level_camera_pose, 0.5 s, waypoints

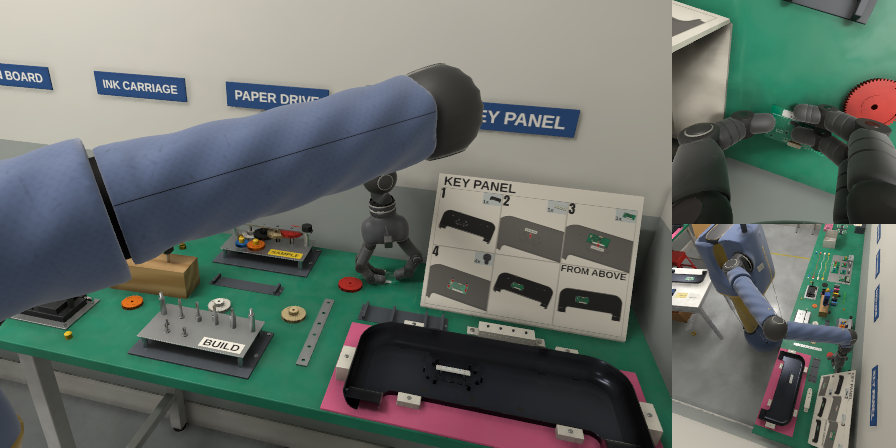R 146 673 1043, 16 99 -1, -99 16 3, 20, tips 0 -22 159, 15 20 160, -15 20 160. Base. Camera 680, 1 45 89, 100 -2 0
R536668511516599499401516503020t500500500i500500500m500500500 B500500500

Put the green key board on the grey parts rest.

R535664511513599499403513477020m500500501
